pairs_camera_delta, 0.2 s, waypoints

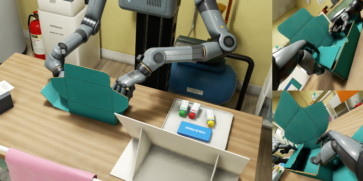R -231 10 1439, 90 44 -7, -36 64 -68, 34, tips 18 13 124, 27 81 125, 6 44 75, -13 40 67. L -62 34 1387, -26 88 40, 79 -5 62, 35, tips 17 -11 123, 27 -82 125, 6 -43 75, -13 -40 67. Base. Camera 1001, 3 -77 -64

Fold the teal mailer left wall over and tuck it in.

R: position x=-3 y=+11 z=+11 rotation rx=+0.6 ry=+0.8 rz=-0.9 grip=+4 thumb thumb_x=-11 thumb_y=-3 thumb_z=-1 index index_x=+0 index_y=+1 index_z=+0 middle middle_x=+0 middle_y=+1 middle_z=+0 ring ring_x=+0 ring_y=-1 ring_z=+0 | L: position x=-3 y=+10 z=+4 rotation rx=+4.5 ry=+7.2 rz=-3.0 grip=-24 thumb thumb_x=+1 thumb_y=-20 thumb_z=-2 index index_x=-2 index_y=+20 index_z=-3 middle middle_x=+0 middle_y=+0 middle_z=-3 ring ring_x=+0 ring_y=+0 ring_z=-3 | base forward=+0 left=+0 turn_left=+0.0
